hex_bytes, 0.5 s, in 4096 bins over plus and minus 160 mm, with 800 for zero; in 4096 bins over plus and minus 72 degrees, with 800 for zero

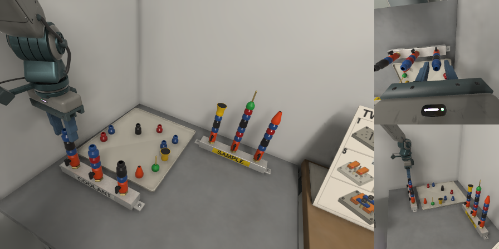R -260 359 388, 1 100 0, -91 1 42, 38. Base. Camera 1335, 8 60 80, 99 -14 0

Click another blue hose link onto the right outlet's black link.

6B671C639800800800A73800800800
